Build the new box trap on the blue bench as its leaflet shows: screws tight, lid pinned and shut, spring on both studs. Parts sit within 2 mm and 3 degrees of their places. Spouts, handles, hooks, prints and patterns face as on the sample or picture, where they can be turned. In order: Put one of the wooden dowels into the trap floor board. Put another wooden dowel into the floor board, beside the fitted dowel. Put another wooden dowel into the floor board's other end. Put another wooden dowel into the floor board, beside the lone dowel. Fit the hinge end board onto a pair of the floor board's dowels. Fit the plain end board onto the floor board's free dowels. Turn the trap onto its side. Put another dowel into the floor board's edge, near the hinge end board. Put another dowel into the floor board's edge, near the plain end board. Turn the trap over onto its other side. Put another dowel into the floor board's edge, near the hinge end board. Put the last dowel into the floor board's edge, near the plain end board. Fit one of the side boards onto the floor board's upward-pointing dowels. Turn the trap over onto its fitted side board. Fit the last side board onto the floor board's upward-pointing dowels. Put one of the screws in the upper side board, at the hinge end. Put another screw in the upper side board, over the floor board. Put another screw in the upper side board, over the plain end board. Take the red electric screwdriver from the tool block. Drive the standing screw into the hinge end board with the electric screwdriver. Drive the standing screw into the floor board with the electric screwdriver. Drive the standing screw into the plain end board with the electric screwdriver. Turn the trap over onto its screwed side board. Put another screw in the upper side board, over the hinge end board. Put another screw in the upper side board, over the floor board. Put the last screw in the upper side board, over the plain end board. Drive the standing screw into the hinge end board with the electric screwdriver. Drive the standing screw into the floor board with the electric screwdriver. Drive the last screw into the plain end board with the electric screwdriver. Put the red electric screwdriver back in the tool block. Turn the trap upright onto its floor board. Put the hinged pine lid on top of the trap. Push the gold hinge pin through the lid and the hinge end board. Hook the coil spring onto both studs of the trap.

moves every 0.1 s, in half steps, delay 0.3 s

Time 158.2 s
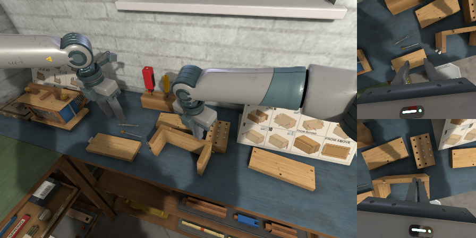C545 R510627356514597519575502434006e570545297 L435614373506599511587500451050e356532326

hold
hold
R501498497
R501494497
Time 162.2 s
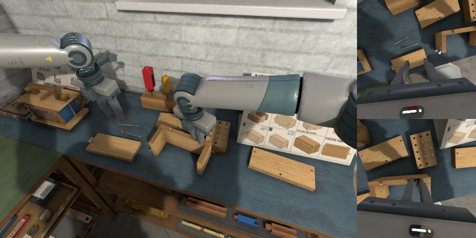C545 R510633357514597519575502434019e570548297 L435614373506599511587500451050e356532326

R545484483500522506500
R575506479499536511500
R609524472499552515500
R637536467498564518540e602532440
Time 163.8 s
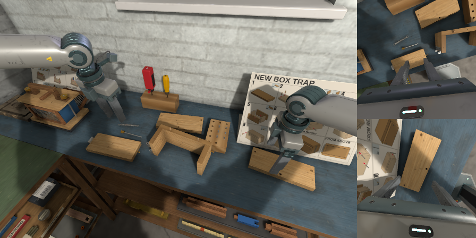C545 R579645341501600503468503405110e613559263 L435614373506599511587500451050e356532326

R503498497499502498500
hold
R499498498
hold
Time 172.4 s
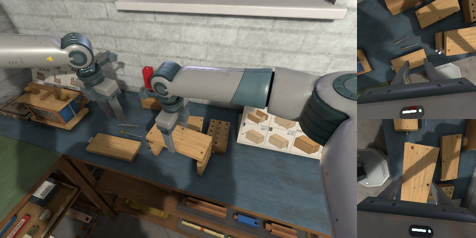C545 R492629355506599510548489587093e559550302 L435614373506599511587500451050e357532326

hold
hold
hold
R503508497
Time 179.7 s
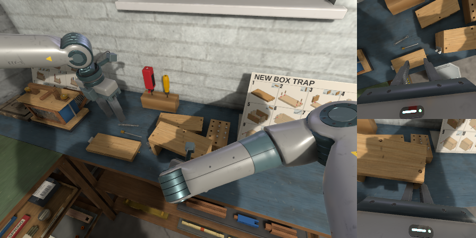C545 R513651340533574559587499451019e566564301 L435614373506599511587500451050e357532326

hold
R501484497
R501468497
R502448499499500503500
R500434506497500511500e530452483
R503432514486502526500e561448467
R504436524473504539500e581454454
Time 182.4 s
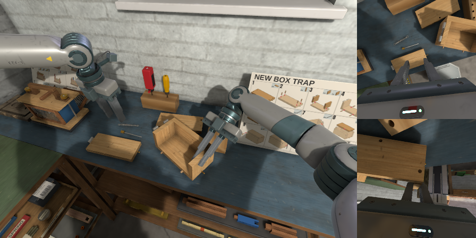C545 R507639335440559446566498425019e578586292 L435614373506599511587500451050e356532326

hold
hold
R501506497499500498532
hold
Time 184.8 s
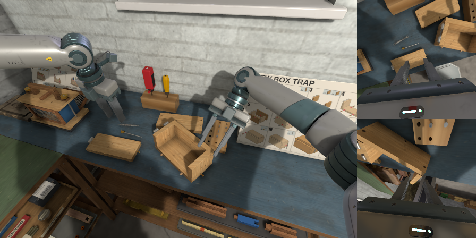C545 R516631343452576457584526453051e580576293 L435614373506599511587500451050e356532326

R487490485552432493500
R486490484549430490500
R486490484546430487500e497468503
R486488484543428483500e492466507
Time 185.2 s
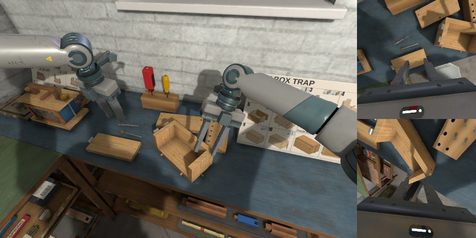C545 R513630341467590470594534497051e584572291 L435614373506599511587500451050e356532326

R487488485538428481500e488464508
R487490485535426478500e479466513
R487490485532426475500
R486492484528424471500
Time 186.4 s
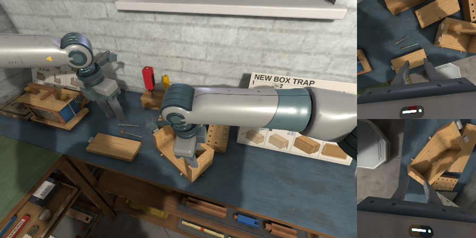C545 R506627334519597517520479596051e574555296 L435614373506599511587500451050e357532326

R487506487499436446500e409450524
R489510487498438444500e395440520
R492510488496444444500e392448517
R492508488494450449500
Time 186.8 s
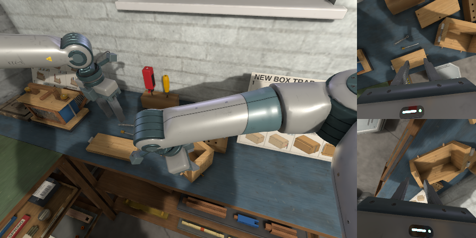C545 R503627332536588532474477594051e562549301 L435614373506599511587500451050e357532326

R494506489493462460500
R497504492495476472500
R501502496497488484500
hold
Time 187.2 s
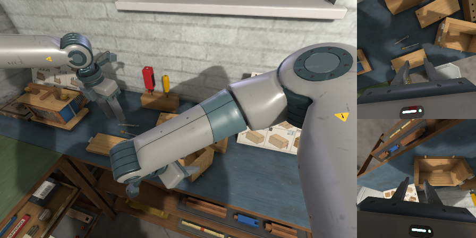C545 R501629330550575544440493580051e545540304 L435614373506599511587500451050e357532326

hold
hold
R508510504501500502500
R516522511
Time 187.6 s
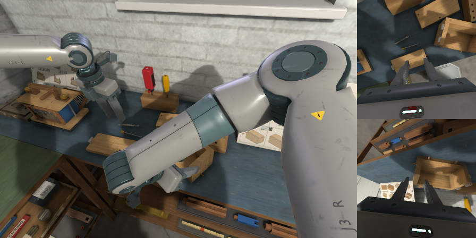C545 R501629330553571546434501575051e538539305 L435614373506599511587500451050e357532326

R529538522
R537548530503500501500
R541554535
R543556534
R540548531
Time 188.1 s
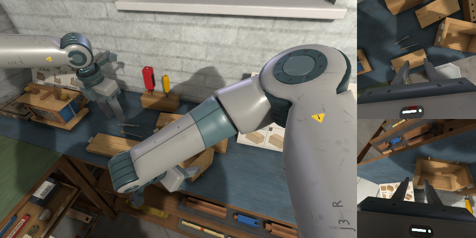C545 R503633332553571546434500575051e540542305 L435614373506599511587500451050e357532326

R531538523
R520522515
hold
R504502499
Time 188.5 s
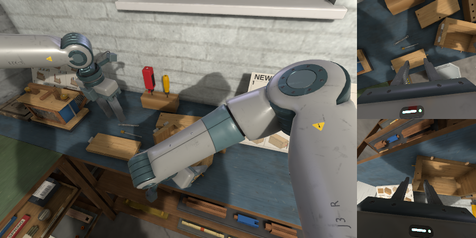C545 R510642338553571547434500575051e545548305 L435614373506599511587500451050e357532326

R501500497500500500460
R501500497500500500460
R501498497500500500460
R501498497500500500481
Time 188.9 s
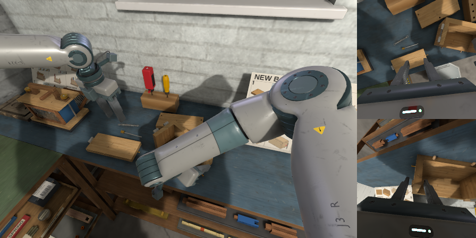C545 R512645340553571547434500575051e547550305 L435614373506599511587500451050e357532326

hold
hold
L509498501498492501540
L522498508497482499540
L544498519495462497540
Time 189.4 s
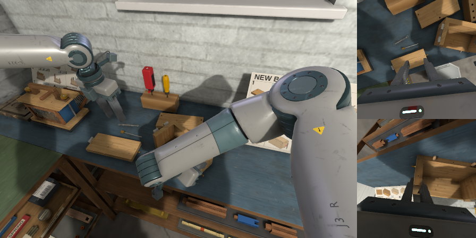C545 R512645340553571547434500575019e547550305 L435614373506599511587500451050e357532326

L563498531495446497527
L581498540492428496500
R501496497 L591498545492420496500e612486545
R501484497 L598498547492414496500e622488541
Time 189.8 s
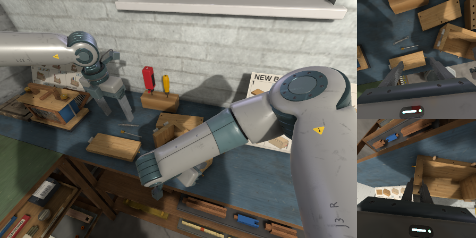C545 R512645340553571547434500575019e547550305 L438614374506599510591499460091e360531328

R499468498501500502500 L599498549492414496500e625494538
R499450496497500505500 L599498549494412496500e627498533
R497438497497500509500 L599498549495412497500
R496444493487500523500 L599496549495412497500
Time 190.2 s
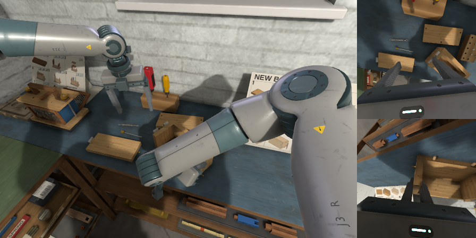C545 R512644340553571546434501575019e547549305 L454614383503600507600496509109e377529335

R493456492474500536500 L600498547495412497500
R492470496462502551500 L599498549496412499500
R489480504455502560500 L599500549496414499500
R487488513452502565500 L594498547496418501500
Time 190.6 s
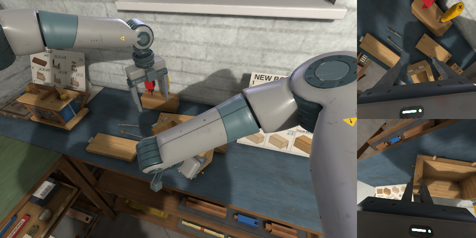C545 R512637340550576543433502575019e551543303 L469614391502600504585496552109e399529340

R488492521451502567500 L585500539496426501500
R489496525449504568500 L565498529498442501500
R489498523449504568500 L544498519500460500500
R484506516449504568500e528600495 L522498509502478499500
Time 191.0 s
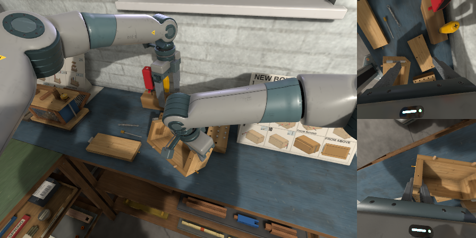C545 R510634340519597514433502574019e569544297 L487615401500600501544499590109e421534342

R484510508450504565500e509606501
R483516499450502563500e491612505
R483520493453502560500e479610507
R486526490460502551500e470600510
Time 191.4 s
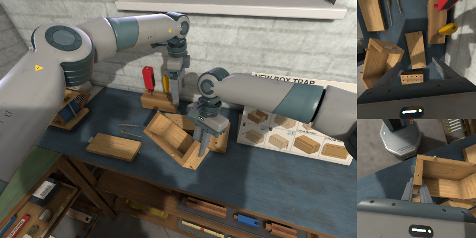C545 R508635344481596481433501575019e579558294 L495615404500600500523500597109e436539341

R490528491471502539500e471578508
R494534494484502522500
R494538496494500513500
R497536497
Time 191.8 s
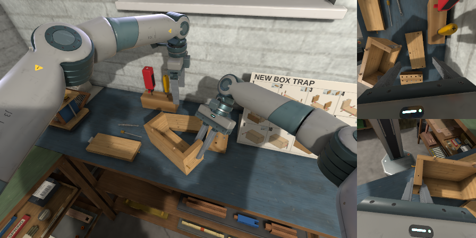C545 R506639343452577457434501575019e577576295 L495615405500600500522500597109e436539341

R499528498
R499514498
hold
hold
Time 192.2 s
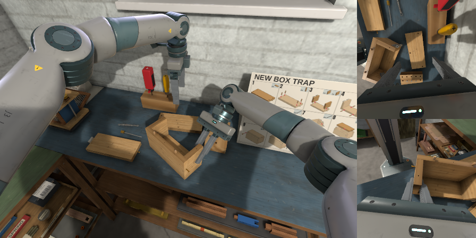C545 R505646342447571453434501575019e573584296 L495615405500600500522500597109e436539341

L499498496
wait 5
L497496497
hold
hold
hold
R499504496501500502531
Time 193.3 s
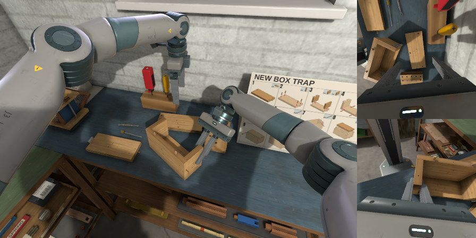C545 R505646343447571453434500575019e573585296 L494615404500600500522500597109e437539341

hold
hold
hold
hold
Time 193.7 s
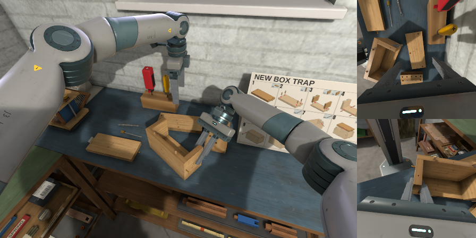C545 R505647343447571453434500575036e573585296 L494614404500600500522500597109e436539341

hold
hold
R499498498
R497498499
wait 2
R499498496
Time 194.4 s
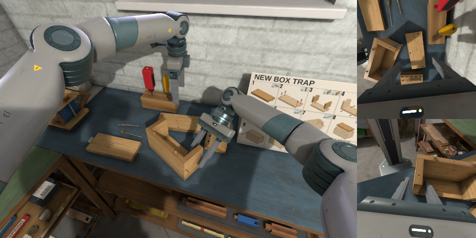C545 R505647343446570453434499575050e573586295 L494614405500600500522500597109e436539341

hold
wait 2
R508488504 L499508496
R516476511 L499522496
R527460523 L499548496
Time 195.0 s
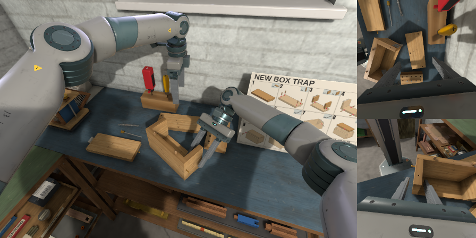C545 R505647343446570453434499575050e573586295 L494614405500600500522500597109e436539341

R535450530 L499572496e513544508
R541442533 L499600496e516556509
R542440530 L499616496500500500500
R537438515 L499616496
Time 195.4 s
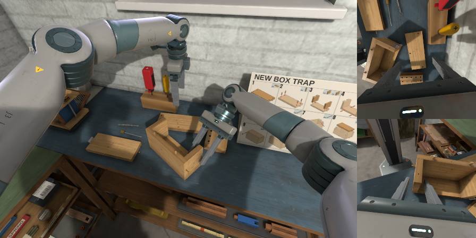C545 R507644344446570453434499575050e573584296 L494618404500600500522500597109e436541341

R532438494e515462495 L499602496
R528436465 L499574496
R531436441 L498548494
R533454422 L499524496
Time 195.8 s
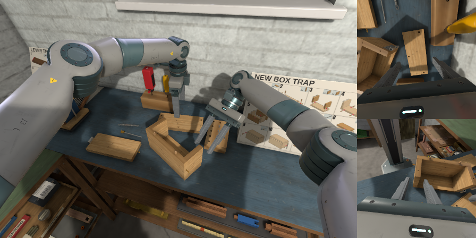C545 R514635350446570453434499575050e570578298 L494636404500600500522500597109e437550343

R536480412
R534518413500500500500 L499502496
R529546423e564526447
R522552440
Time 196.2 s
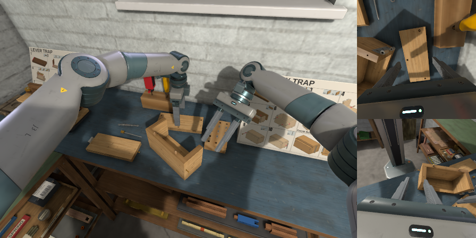C545 R519625343447571454434499575050e582573292 L494647404500600500522500597109e438556343

R514544459
R507526477
hold
hold
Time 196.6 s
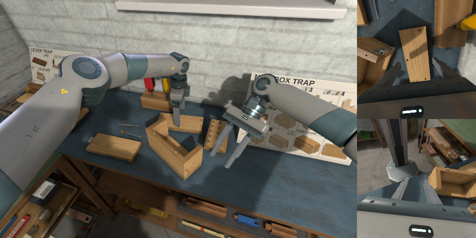C545 R525630330447571454434499575050e595575282 L494647404500600500522500597109e438557343

hold
hold
L497506499
L497516499
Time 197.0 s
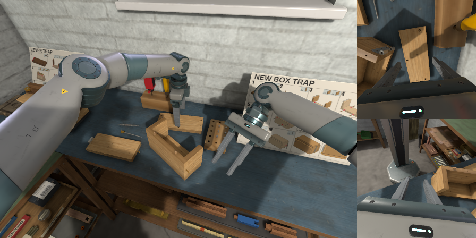C545 R526634327446571454434499575050e597577280 L494647404500600500522500597109e438556343

L496532499e511544501
L496542499e511552501
L496544499
L497542497
L499534496
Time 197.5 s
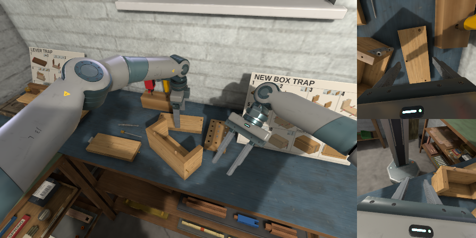C545 R526633327446571454434499575050e597577280 L494651405500600500523500597109e438559344

L499528496
hold
hold
hold
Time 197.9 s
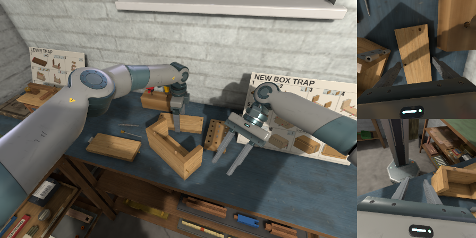C545 R526634327447571454434499575050e597577280 L494657405500600500522500597109e439565344

L497498497500498500460
L497498497500498500460
L499498496500500500460
L499498496500500500490
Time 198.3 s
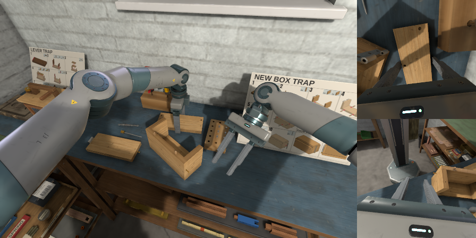C545 R526634327446571454434499575050e597577280 L494659405500600500522500597109e439566344

L499498496500500500490
L499498496500500500490
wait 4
L497486497
L497470497
L497442497
L498416494500504500500
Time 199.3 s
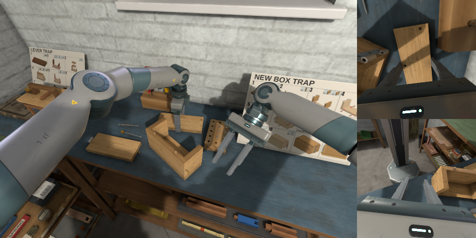C545 R526633327446571454434499575050e597577280 L494659405500600500522500598093e439567344

L498390488500514500500
L498374482500526500500
L498366475500534500500
L499368466500540500500
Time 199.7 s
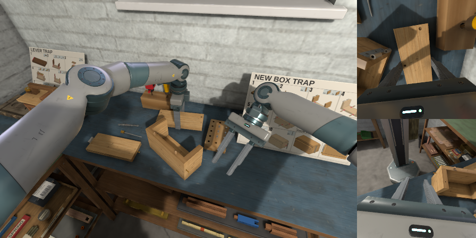C545 R526634327446571454434499575050e597577280 L494652405500600500523500597093e438562344

L499386448500540500500e472424492
L503408427500542500500e465428491
L505440401498542501500e459438491
L507464382498542501500e457446491
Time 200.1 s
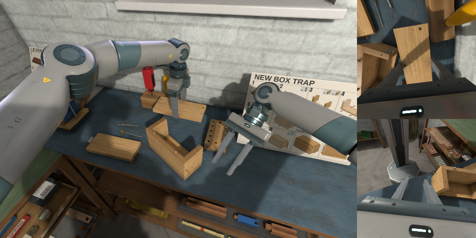C545 R526633327446571454434499575050e597577280 L494631402500600500539500592093e432548344

L505482372498540501500e460456492
L507492375498536501500e468466492
L505498401497528499500e479480494
L504498429497520499500
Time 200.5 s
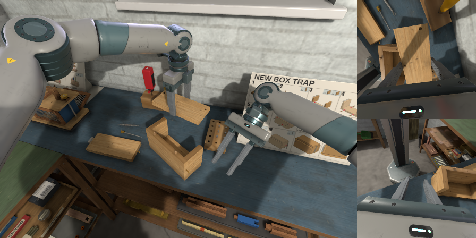C545 R526633327446571454434499575050e597577280 L495619388500600501560500580093e424535342

L502500461
hold
hold
hold
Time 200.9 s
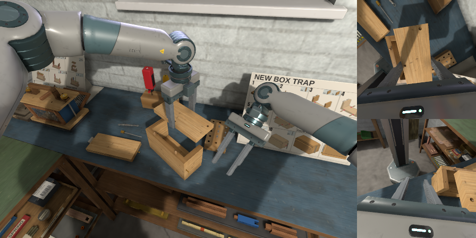C545 R526634327446571454434499575050e597577280 L496619370500600500574500567093e419529340

hold
L487500487
L473506477
L454514458
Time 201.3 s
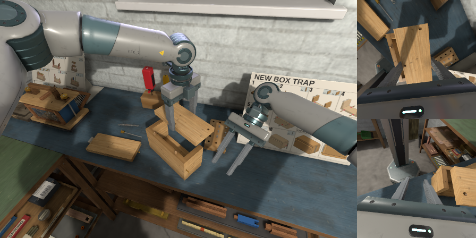C545 R526634327447571454434499575050e597577280 L497619368500600500575500566093e419529340

L442520448
L448526452
L463530466
L482528483
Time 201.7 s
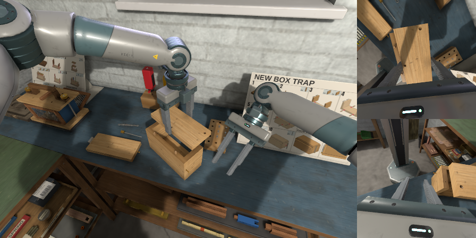C545 R526634327446571454434499575050e597577280 L492621364500600500575500566093e415528340

L491526492
L497518497501500502500
L499514496
hold
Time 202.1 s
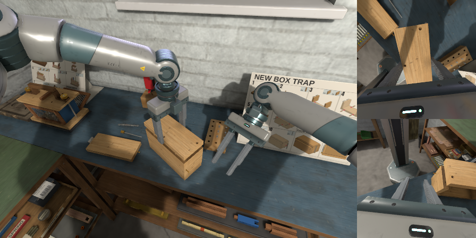C545 R526633327447571454434499575050e597577280 L486626359500600500575500566093e408528340

L499502498
hold
hold
L497506499
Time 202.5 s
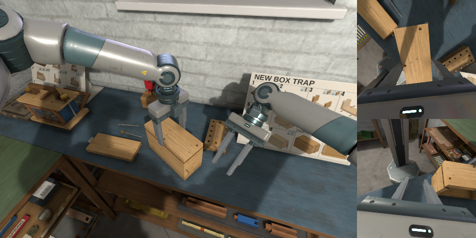C545 R526633327447571454434499575050e597577280 L486628359500600500575500566093e409530341

L497514499
L497520497
L497528497
L497534497e508518506
L497540497e511520507
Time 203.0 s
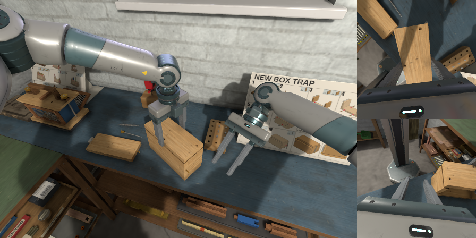C545 R526633327446571454434499575050e597577280 L486629359499600500575501566093e409530341

L497544497e509522508
L497548497e507526508
L497548497e507526508
hold
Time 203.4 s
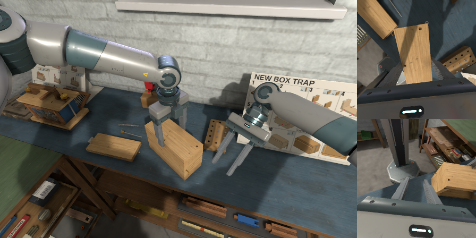C545 R526633327447571454434499575050e596577281 L486630359499600500575501566093e410531341

hold
L497534497
L497522497
L497510497500500500500
L497500497
